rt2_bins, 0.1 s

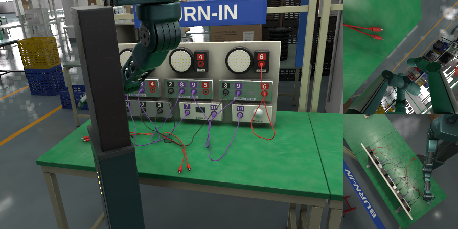R -150 556 162, -67 22 -71, -67 22 71, 37, tips 0 30 106, 22 13 152, -22 13 152. Base. Camera -232 -895 676, 32 87 -39, 93 -37 -7

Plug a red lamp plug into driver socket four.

0 128 128 120 128 128 128 190 128 128 128 128 128 128 128 128 128 128 128 128
